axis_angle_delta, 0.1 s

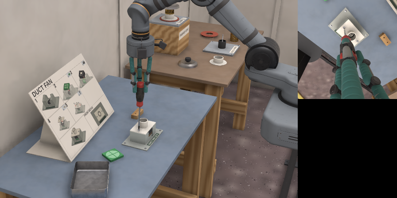R 637 -2 1066, 0 0 -100, 100 -1 0, 31. Base. Camera 2 1384 1792, 35 -82 -45, -91 -40 2

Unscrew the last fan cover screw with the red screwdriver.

position: -0.1 0.2 0.0; rotation: 0.00 0.00 -1.00 29.0; gripper: 0.0
base: 0.0 0.0 0.0
